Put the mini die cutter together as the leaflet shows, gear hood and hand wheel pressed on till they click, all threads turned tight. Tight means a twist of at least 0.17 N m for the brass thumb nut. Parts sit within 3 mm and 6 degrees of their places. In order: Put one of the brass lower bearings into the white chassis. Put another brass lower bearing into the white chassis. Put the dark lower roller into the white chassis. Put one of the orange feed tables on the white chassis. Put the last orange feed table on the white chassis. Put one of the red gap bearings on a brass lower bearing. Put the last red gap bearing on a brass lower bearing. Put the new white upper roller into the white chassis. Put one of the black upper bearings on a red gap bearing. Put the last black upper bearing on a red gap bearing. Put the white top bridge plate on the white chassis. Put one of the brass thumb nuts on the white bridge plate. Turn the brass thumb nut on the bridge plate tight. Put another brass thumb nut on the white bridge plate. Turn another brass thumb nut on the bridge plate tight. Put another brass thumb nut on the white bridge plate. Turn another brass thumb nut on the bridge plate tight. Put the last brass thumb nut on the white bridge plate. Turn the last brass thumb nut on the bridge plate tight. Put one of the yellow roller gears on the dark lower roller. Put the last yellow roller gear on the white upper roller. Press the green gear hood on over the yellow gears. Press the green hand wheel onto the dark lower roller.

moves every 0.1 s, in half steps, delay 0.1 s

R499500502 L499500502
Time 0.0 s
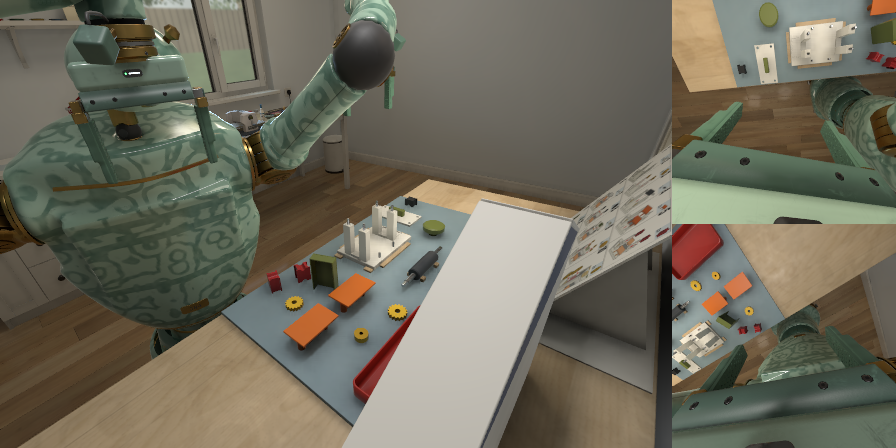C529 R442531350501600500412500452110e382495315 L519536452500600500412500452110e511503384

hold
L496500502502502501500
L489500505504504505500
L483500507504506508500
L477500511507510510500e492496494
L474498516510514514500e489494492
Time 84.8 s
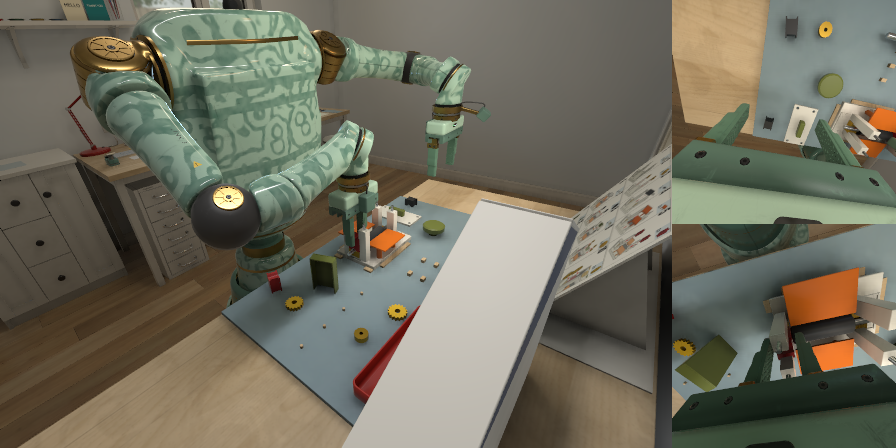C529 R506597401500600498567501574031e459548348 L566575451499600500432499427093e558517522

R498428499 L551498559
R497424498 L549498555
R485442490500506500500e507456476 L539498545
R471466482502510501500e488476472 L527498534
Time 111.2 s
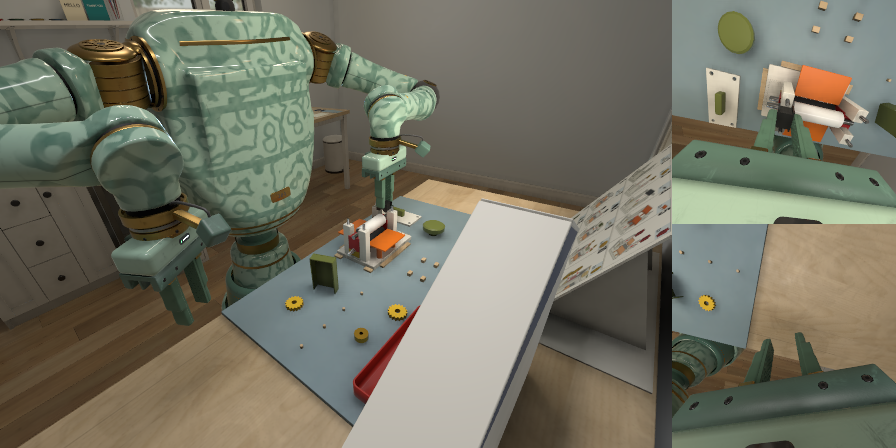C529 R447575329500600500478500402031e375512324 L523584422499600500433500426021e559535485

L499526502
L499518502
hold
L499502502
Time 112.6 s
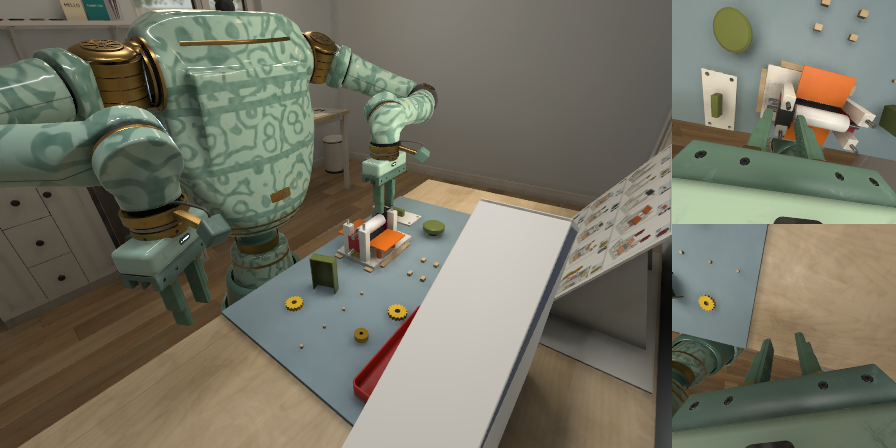C529 R447575329500600500478500402031e375512324 L523586422499600500433499426031e559536486

L531468505
L534484507502496501500
L535496506
L538500505500496500500
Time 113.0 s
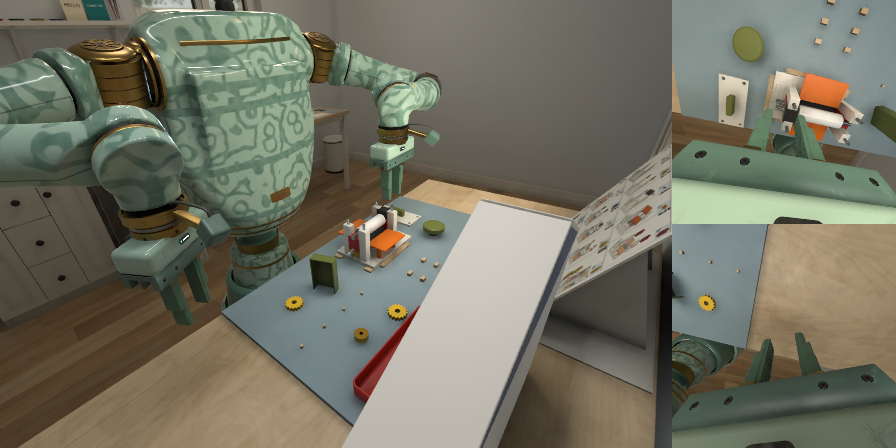C529 R447575329500600500478500402031e375512324 L529579423499600500434499425031e561530488

L550504509498496499503
L569508513500494497500e496504536
L587516516501492498500e493508537
L597526516500492500500
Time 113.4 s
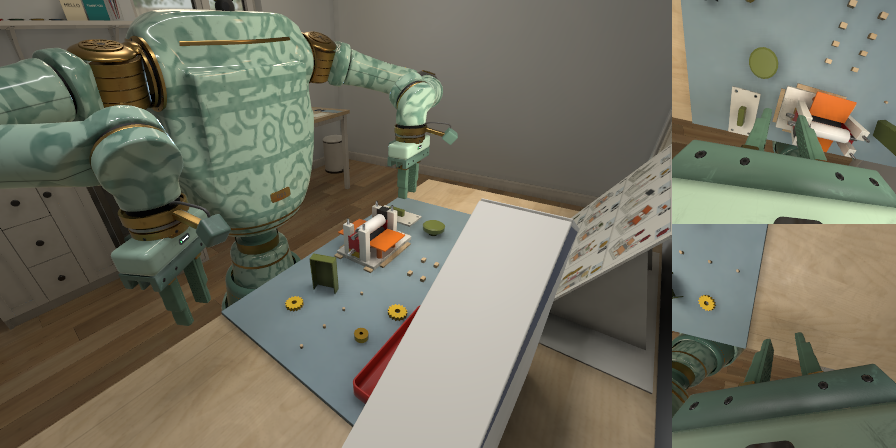C529 R447575329500600500478500402031e375512324 L540580425499600500436499423034e561530494

L602530516500492500500
L602532516500492497500
L602532516500490497500
L600532515500490497500
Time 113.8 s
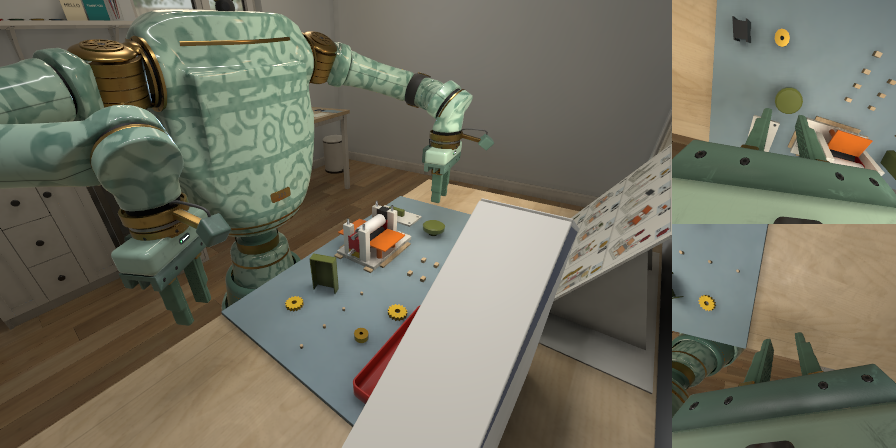C529 R447575329500600500478500402031e375512324 L560586428499600500441500419034e559531500

L600530515500492497503
L598530514498492499500
L582534512500492500500
L557538509
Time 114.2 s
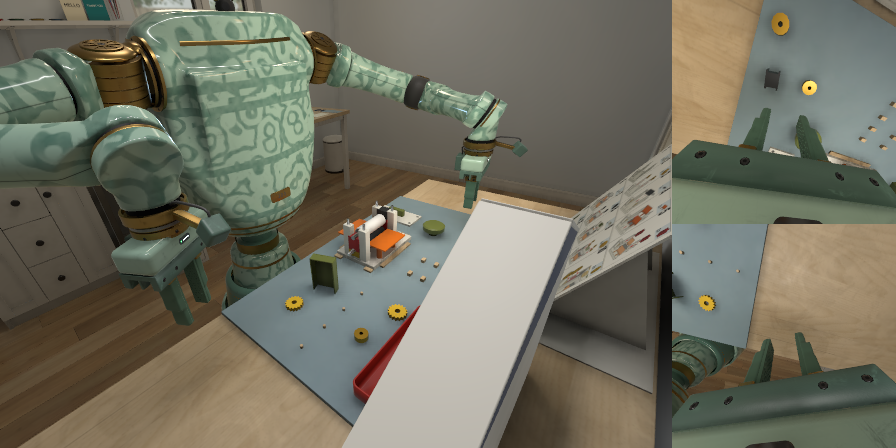C529 R447575329500600500478500402031e375512324 L581593431499600500446500416037e559533499

L529532504500498497500
L512516501
hold
hold
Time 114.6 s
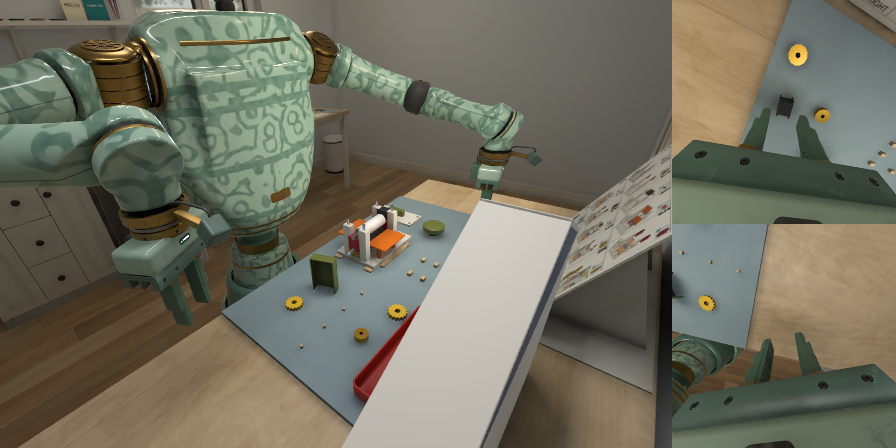C529 R447575329500600500478500402031e375512324 L590599432499600500449500414037e558536497

L498500499
hold
hold
L498500499
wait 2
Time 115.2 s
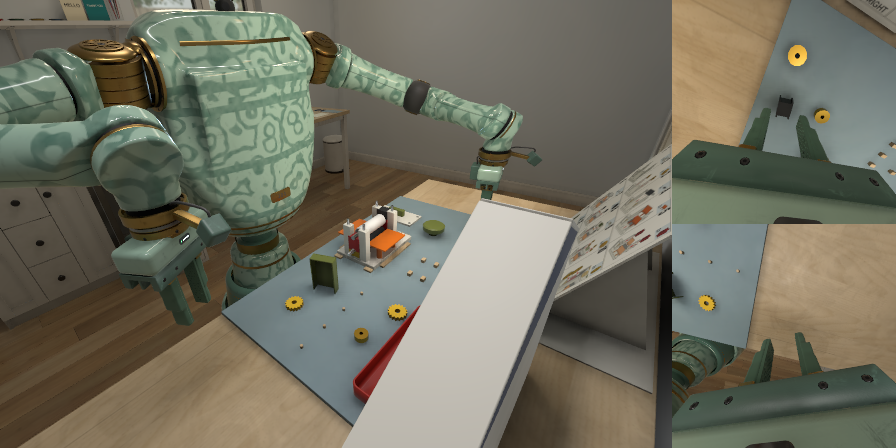C529 R447575329500600500478500402031e375512324 L590599432500600500449500414037e558536497

hold
L502514501
L503530500
L503536500
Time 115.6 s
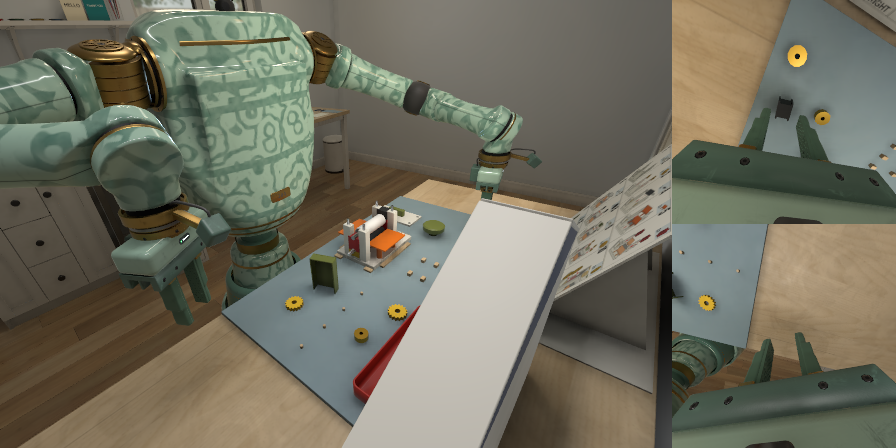C529 R447575329500600500478500402031e375512324 L590601432500600500449500414037e558536496

L503528500
L500516500
hold
hold
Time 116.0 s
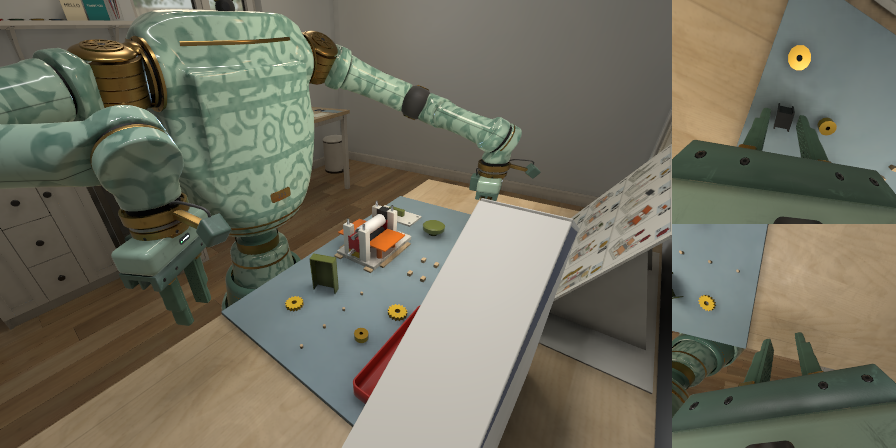C529 R447575329500600500478500402031e375512324 L590607432500600500449500414037e557539495

L499498502500500500463
hold
L500500500
hold
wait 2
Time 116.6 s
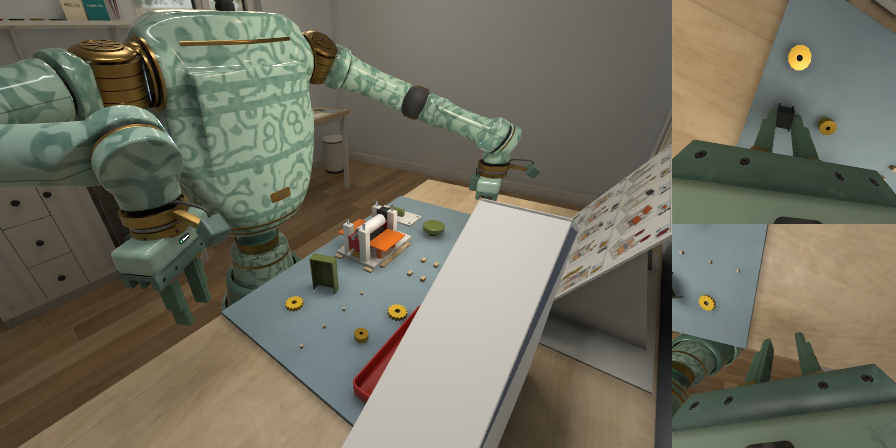C529 R447575329500600500478500402031e375512324 L590607432500600500449500414021e557539495

hold
hold
L499500502
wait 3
L499474502
L494448498500502500500
L471436489
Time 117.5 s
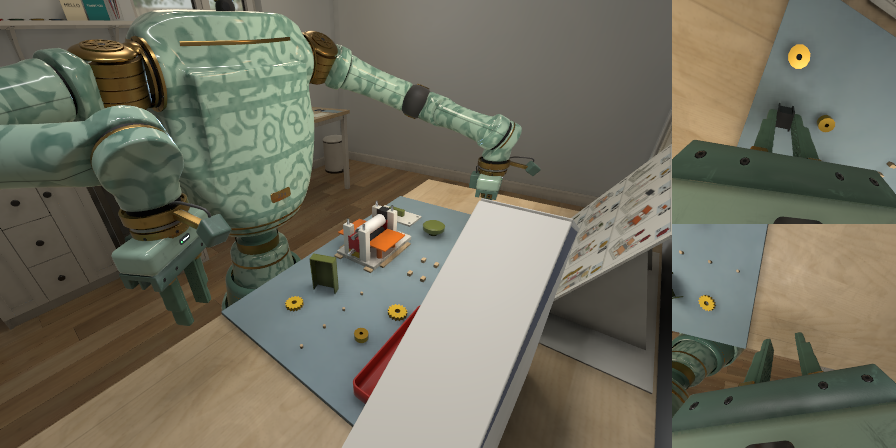C529 R447575329500600500478500402031e375512324 L590603432500600500449500414021e557538495

L441442480500504500500
L417450472502506501500
L404458466500506503500
L400462465500506503500
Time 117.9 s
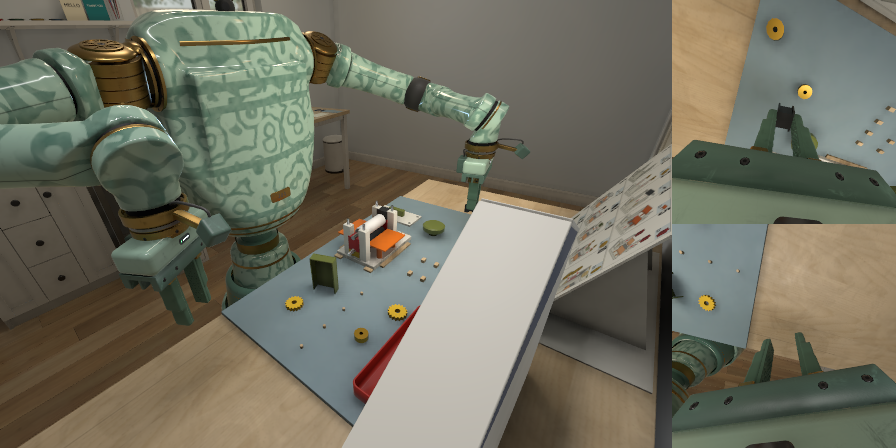C529 R447575329500600500478500402031e375512324 L577592427500600500446500416021e559534497

L398462464499508502500
L398462464499508502500
L396462463500506503500
L398462464502506501500
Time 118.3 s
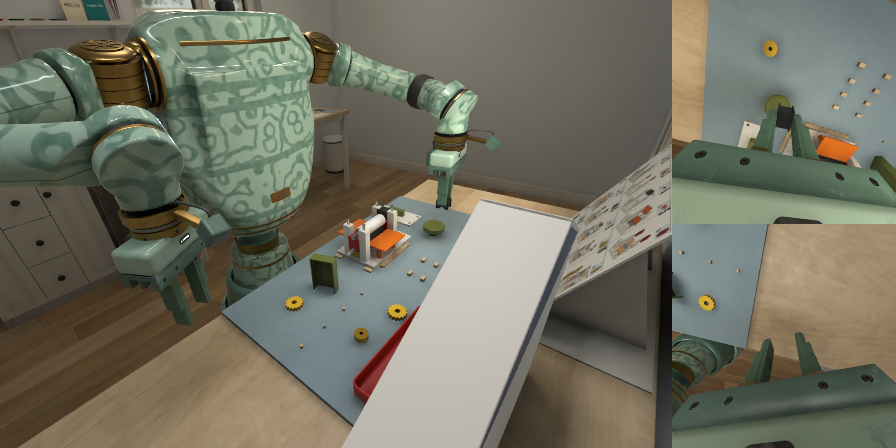C529 R447575329500600500478500402031e375512324 L556584420500600500441500419021e560532494

L396462463500508500500e505492442
L396468463499508502500e501494434
L394476463500506503500e496494426
L394486463500506503500
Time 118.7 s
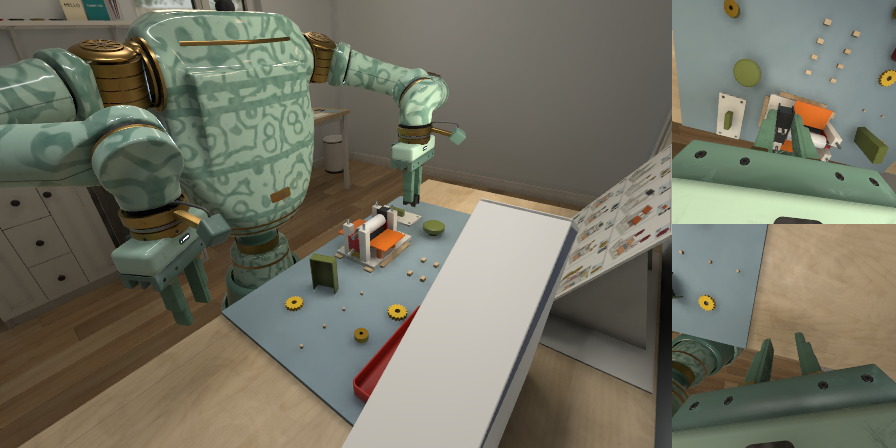C529 R447575329500600500478500402031e375512324 L535577413499600500438500422021e561530482

L395494461499508502500
L400498465499508502500
L412498469499506502500
L433500477499504502500e479506443
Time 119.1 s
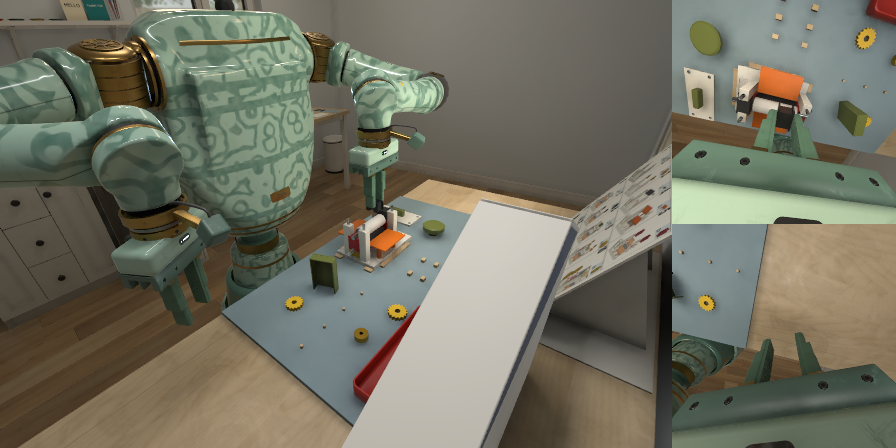C529 R447575329499600500478500402031e375512324 L514576405499600500434499425021e558528465

L454504485e482512463
L475520494500502500500e484522484
L490532497
L497524500
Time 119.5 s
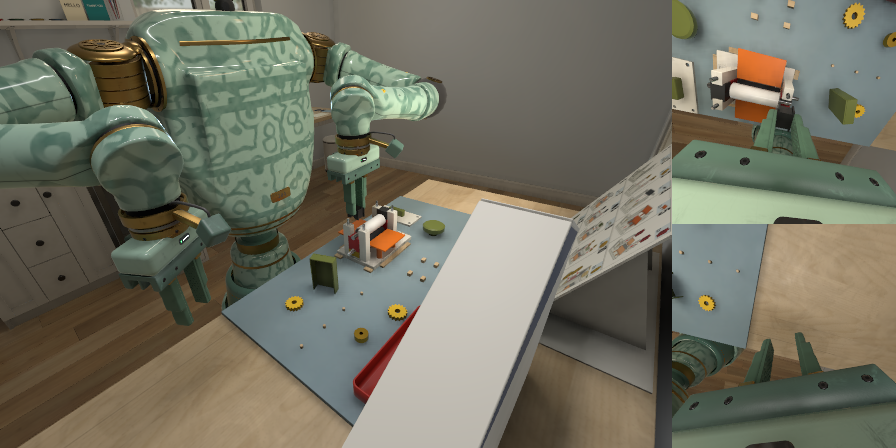C529 R447575329500600500478500402031e375512324 L505578403499600500432499426021e555530456

hold
L500500500
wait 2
L500508500
L500516500
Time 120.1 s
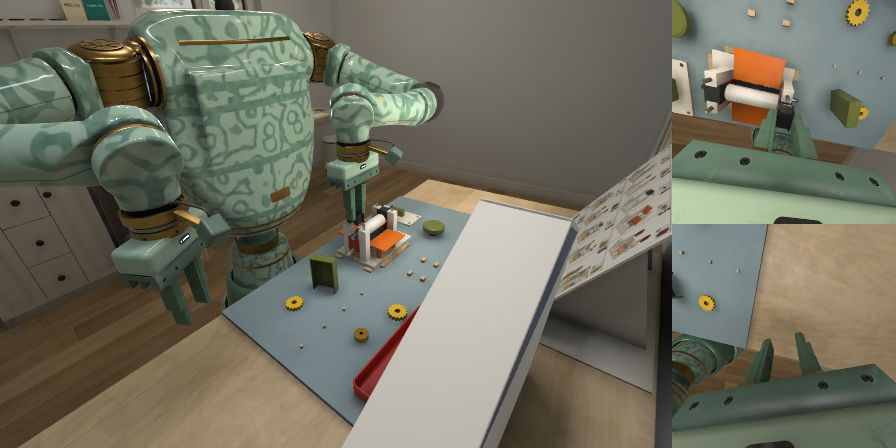C529 R447575329500600500478500402031e375512324 L505581402499600500432499426021e554533456

L500518500
L500514500
hold
hold
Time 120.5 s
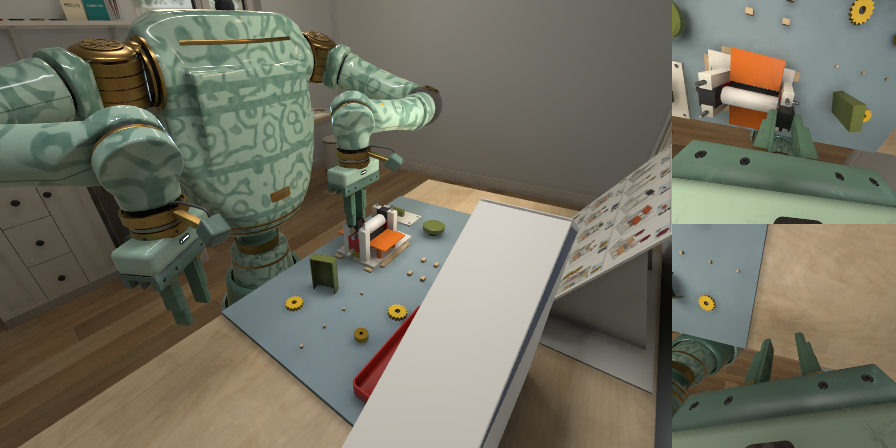C529 R447575329500600500478500402031e375512324 L505584402499600500432499426021e553535457

hold
L499514502
L499526502
L499526502
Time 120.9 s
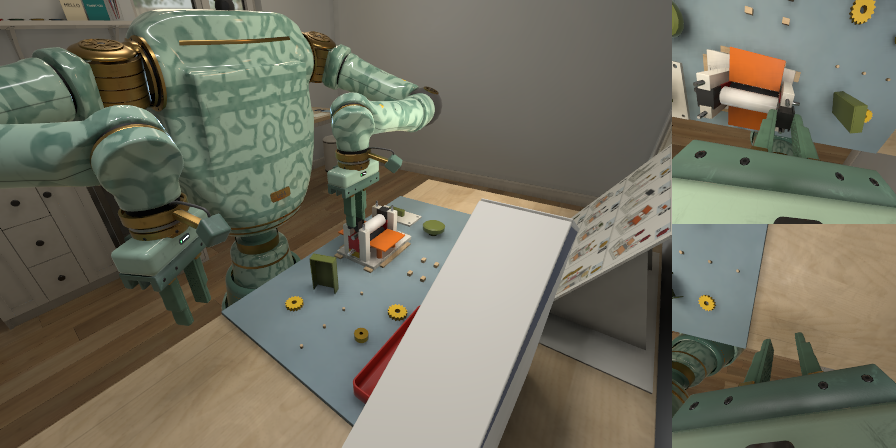C529 R447575329500600500478500402031e375512324 L505585402499600500432499426021e553536457

L500518500
hold
hold
hold
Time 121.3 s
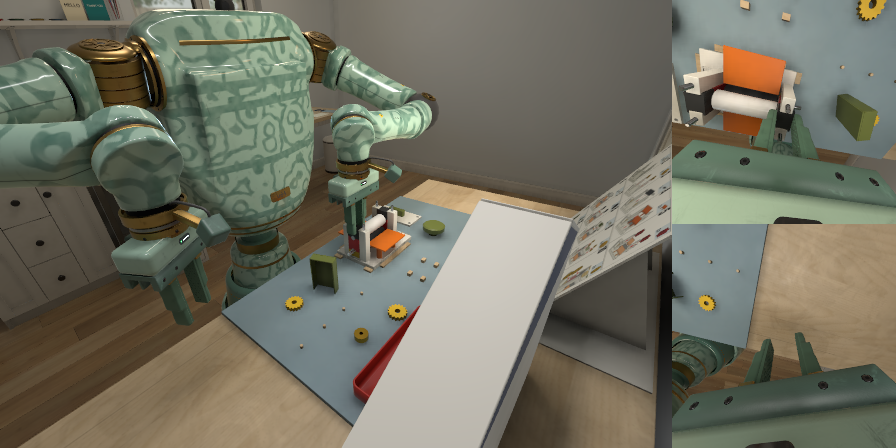C529 R447575329500600500478500402031e375512324 L505589402499600500432499426021e551539458

L499502502500500500510
hold
hold
hold
L499488502
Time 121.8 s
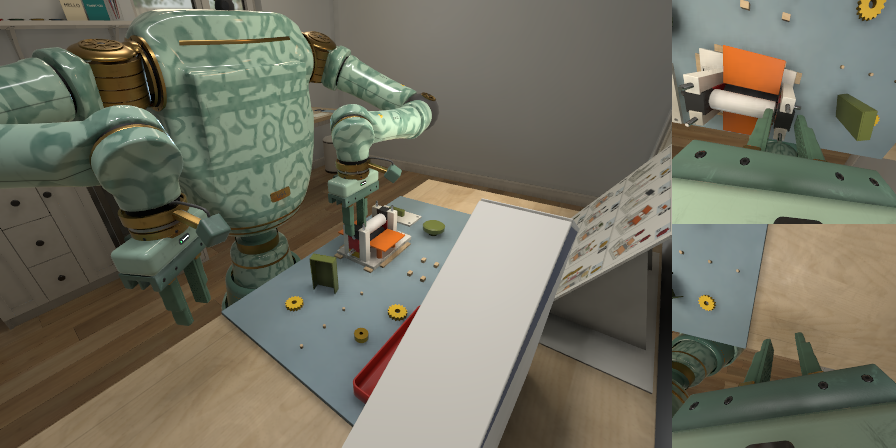C529 R447575329500600500478500402031e375512324 L505589402499600500432499426031e551539458

L500464503e509480494
L511448515
L526454543
L539468565
